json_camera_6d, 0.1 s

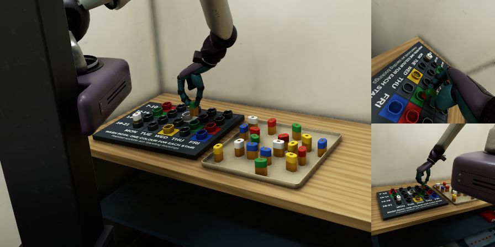R 20 -67 1503, 9 92 39, -84 -14 52, 15, tips 15 31 124, 24 59 126, 6 61 125, -10 43 56, -22 42 51. Camera 629, -9 -92 -39
{"arm": {"position": [0.020, -0.067, 1.503], "rotation": [-0.527, 0.372, -0.764, -0.845, -0.136, 0.517], "gripper": 0.015, "thumb": [0.015, 0.031, 0.124], "index": [0.024, 0.059, 0.126], "middle": [0.006, 0.061, 0.125], "ring": [-0.010, 0.043, 0.056], "little": [-0.022, 0.042, 0.051]}}

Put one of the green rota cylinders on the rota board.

{"arm": {"position": [0.020, -0.066, 1.504], "rotation": [-0.520, 0.372, -0.769, -0.850, -0.133, 0.511], "gripper": 0.000, "thumb": [0.016, 0.039, 0.122], "index": [0.023, 0.055, 0.124], "middle": [0.006, 0.057, 0.123], "ring": [-0.010, 0.043, 0.056], "little": [-0.022, 0.041, 0.051]}}
